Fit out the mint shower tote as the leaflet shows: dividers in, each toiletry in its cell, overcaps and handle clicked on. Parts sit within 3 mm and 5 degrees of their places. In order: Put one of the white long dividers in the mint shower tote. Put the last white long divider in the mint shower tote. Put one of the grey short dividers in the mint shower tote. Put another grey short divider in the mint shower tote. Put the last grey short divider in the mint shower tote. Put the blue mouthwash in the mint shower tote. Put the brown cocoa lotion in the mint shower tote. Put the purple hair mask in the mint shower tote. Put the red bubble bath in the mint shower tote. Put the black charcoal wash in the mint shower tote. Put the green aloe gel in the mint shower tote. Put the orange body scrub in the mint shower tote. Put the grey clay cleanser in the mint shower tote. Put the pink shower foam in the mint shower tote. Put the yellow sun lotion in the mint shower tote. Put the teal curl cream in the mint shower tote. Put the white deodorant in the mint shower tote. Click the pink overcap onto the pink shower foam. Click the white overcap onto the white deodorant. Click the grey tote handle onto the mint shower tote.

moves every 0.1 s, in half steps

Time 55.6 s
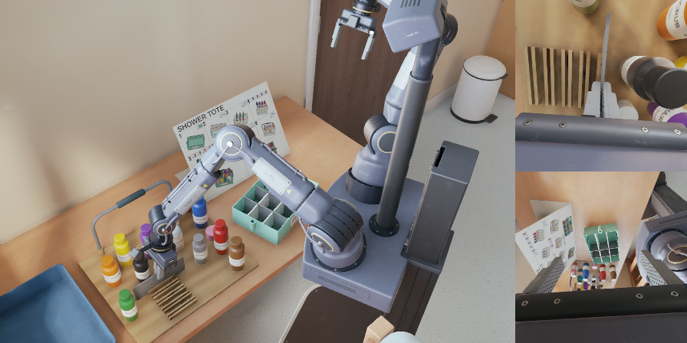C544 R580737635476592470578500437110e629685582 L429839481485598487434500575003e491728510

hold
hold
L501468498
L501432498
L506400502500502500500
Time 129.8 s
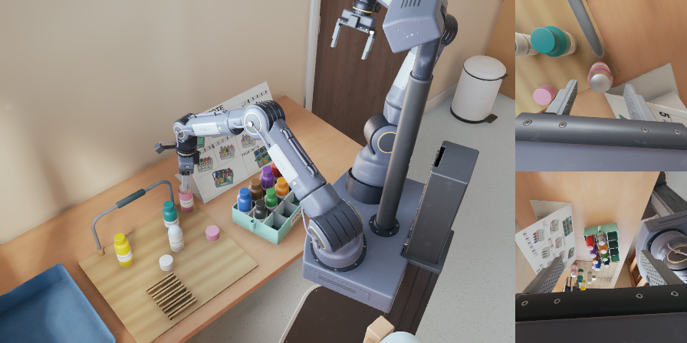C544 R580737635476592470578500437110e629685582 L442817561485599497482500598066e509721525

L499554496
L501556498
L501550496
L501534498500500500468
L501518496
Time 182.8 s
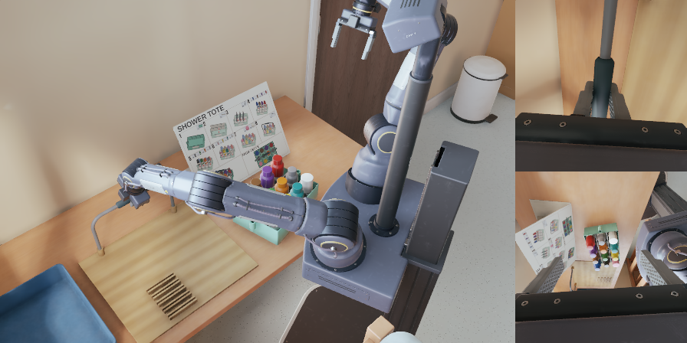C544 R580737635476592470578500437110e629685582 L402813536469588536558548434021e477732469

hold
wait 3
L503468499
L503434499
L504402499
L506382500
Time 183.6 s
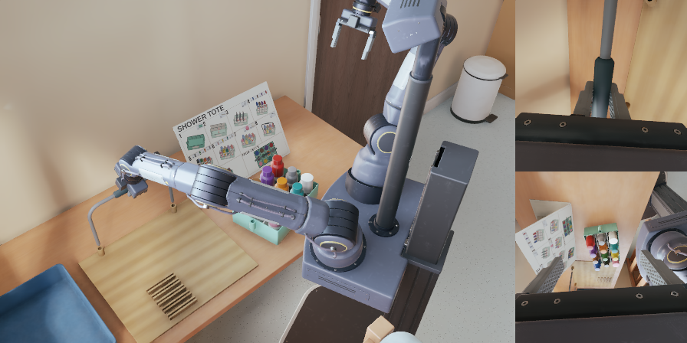C544 R580737635476592470578500437110e629685582 L402797536469588536558548434021e479726468

L514370503
L528372505500498500500
L547376509
L566394511500496500500
L589416517500494500500
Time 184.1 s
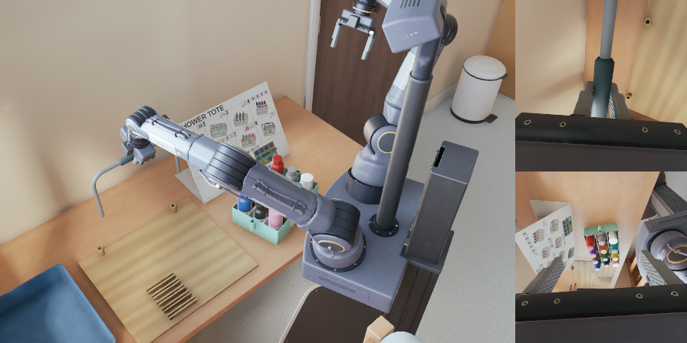C544 R580737635476592470578500437110e629685582 L414766538467588535559548436021e490708466

L611444522500494500500
L624474526500494500500
L627498525501492498500
L628510526501492498500
L630514526498492499500
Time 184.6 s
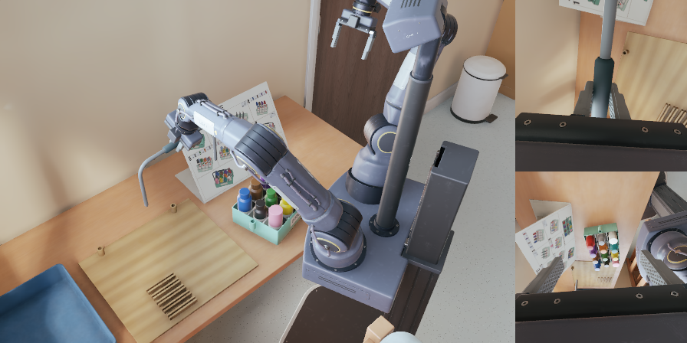C544 R580737635476592470578500437110e629685582 L447762546465588533564548440021e508692463

L630516526498492499500
L627518525501492498500
L628518526501492498500
L625520525499492497500
L628522526501492498500
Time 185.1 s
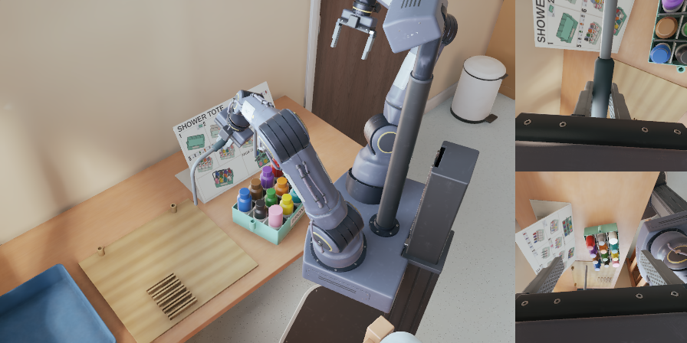C544 R580737635476592470578500437110e629685582 L481768554463588530568548445021e520685466

L627524525500492500500e522490528
L627528523500492500500
L623536524501492498500
L609550521501494498500
L591560518500494500500
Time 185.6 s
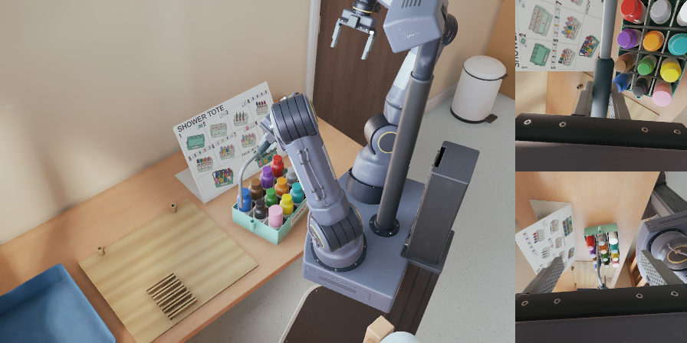C544 R580737635476592470578500437110e629685582 L513779561461588527572548450021e526683479

L560560509
L531550502
L511528497501500498500
L503508497
hold
hold
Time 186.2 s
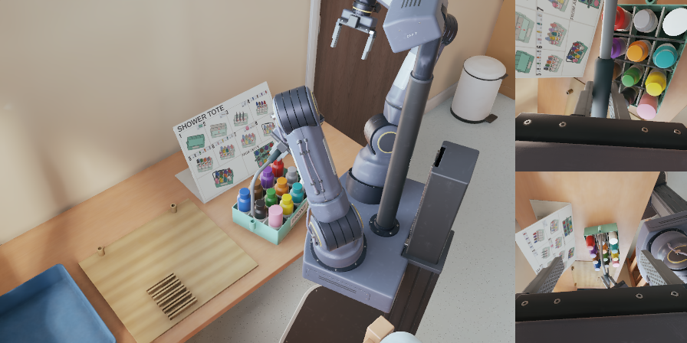C544 R580737635476592470578500437110e629685582 L519788562461588527573547450021e528685489

hold
hold
hold
L499498497
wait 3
L501520498
L499540497
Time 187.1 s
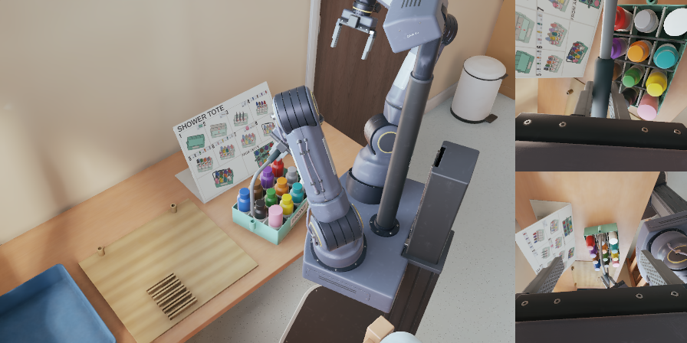C544 R580737635476592470578500437110e629685582 L518789562461588527573547451021e527685490

L499538497
L501526498
L501522496
L501520496
hold
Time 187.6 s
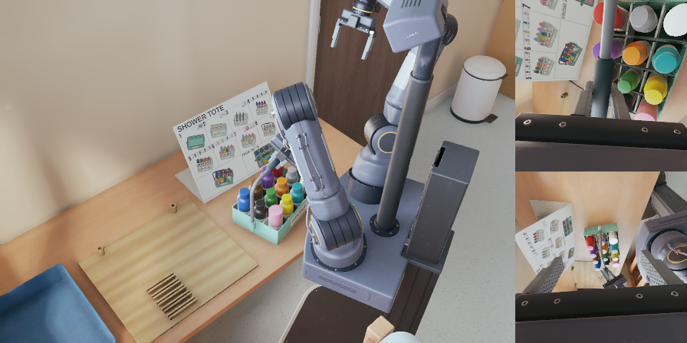C544 R580737635476592470578500437110e629685582 L518798563461588527573548451021e527687496

hold
hold
L499512497
L499526497
L501528496
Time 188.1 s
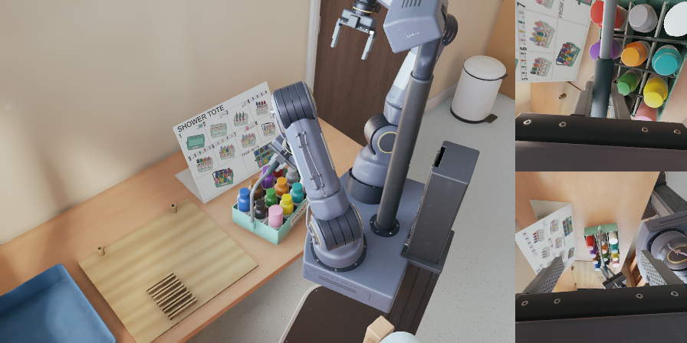C544 R580737635476592470578500437110e629685582 L518801563461588527573547451021e527689499

L501520496
L501518496
L499522496
L499524496
hold
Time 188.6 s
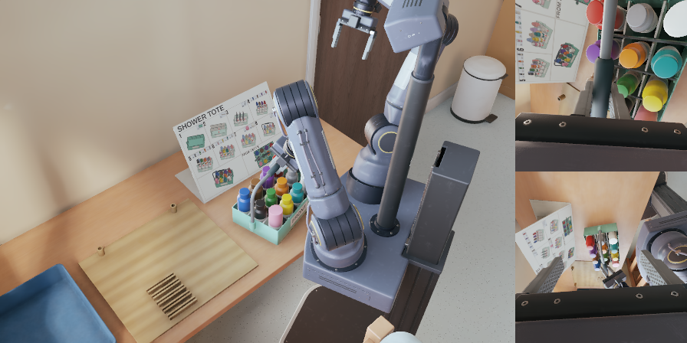C544 R580737634476592470578500437110e629685582 L518803563460587528572549451021e528689501

hold
L497514495
L497506495
L497500495
L499492496
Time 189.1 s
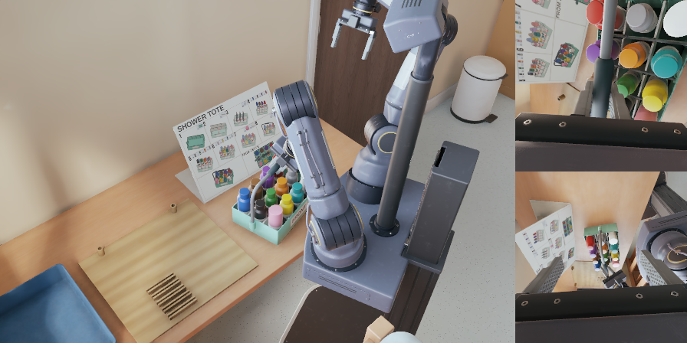C544 R580737635476592470578500437110e629685582 L518803563460588528572548451021e528689501

hold
hold
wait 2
L499494497
L497498497500500500519
hold
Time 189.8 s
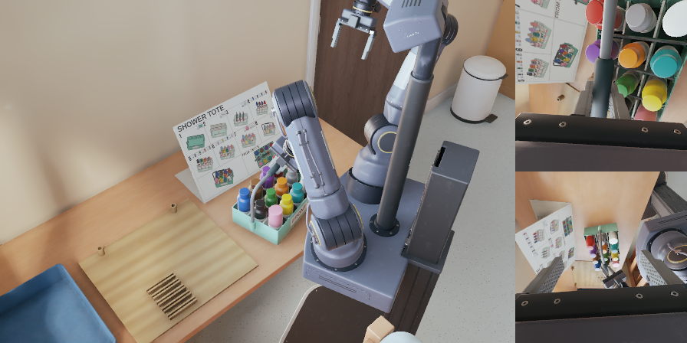C544 R580737635476592470578500437110e629685582 L518803563461588527573548450021e527689501

hold
hold
hold
hold
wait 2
L512476489
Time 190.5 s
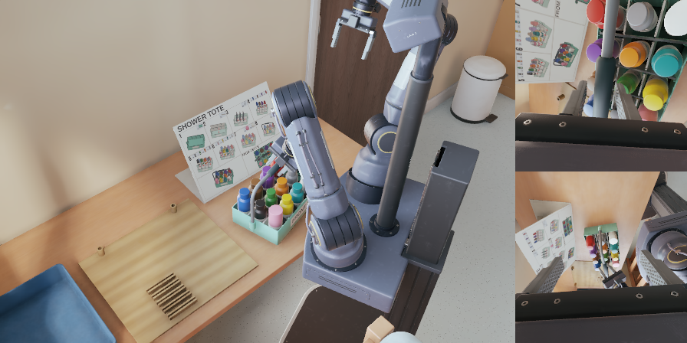C544 R580737635476592470578500437110e629685582 L518803563461588527573548450040e527689501

L523450480498500499500
L528432472494500492500
L527426463489500484540
L520436454482498473500
L515446450476498465500
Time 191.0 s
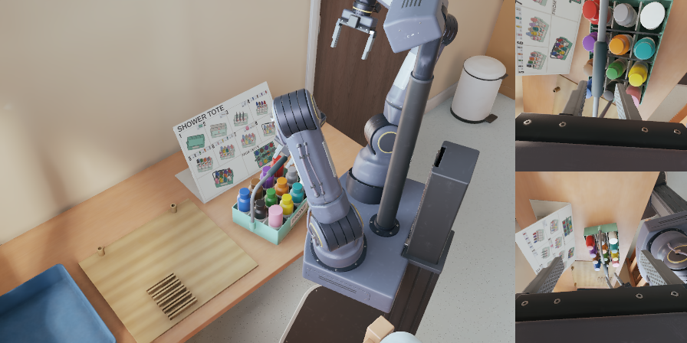C544 R580737635476592470578500437110e629685582 L524786555471594520578535448041e526684483

L514454452475500462500
L513458454476502465500
L511466461480502472500
L509474473485500480500
L505488485491500489500
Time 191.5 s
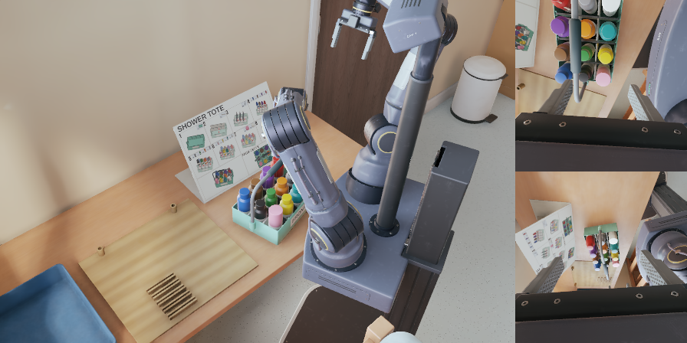C544 R580737635476592470578500437110e629685582 L527776545498600501582502444080e521684473

hold
hold
hold
hold
hold
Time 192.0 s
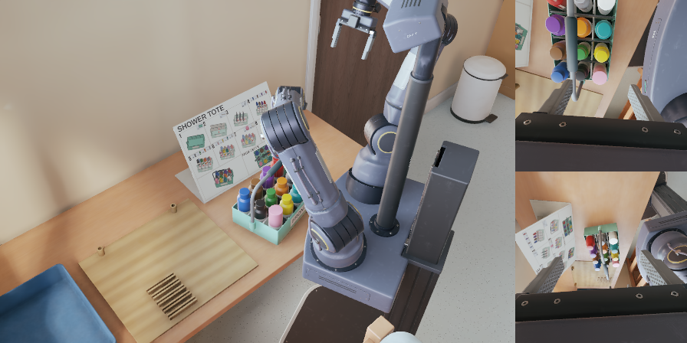C544 R580737635476592470578500437110e629685582 L527776544500600500582500443080e521685473

hold
hold
L501500496
hold
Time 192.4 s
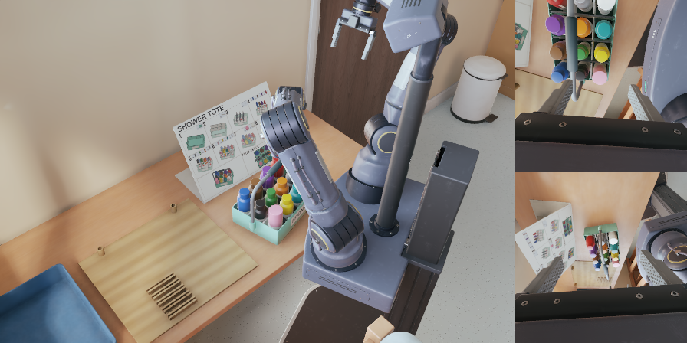C544 R580737635476592470578500437110e629685582 L527776544500600500582500443080e521685473

hold
hold
hold
hold
hold
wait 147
done
